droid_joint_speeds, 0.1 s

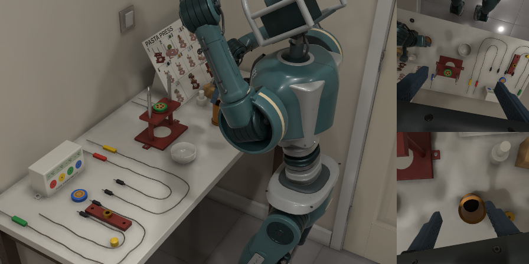R joints 90 64 -104 129 -114 71 60, 402 -231 980, 29 4 -96, 17 -99 1, 72. L joints 154 5 -113 70 -26 102 -122, 352 -7 1386, 0 0 -100, 0 100 0, 110. Torso joints 465. Base. Camera -448 1280 2021, 43 -70 -57, -85 -52 0

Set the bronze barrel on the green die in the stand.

[-0.01, 0.16, -0.01, 0.04, 0.03, 0.00, -0.18, 0.35, 0.01, -0.01, 0.00, 0.00, 0.00, 0.00, 0.01, 0.00, 0.000, 0.000, 0.000, 0.00]
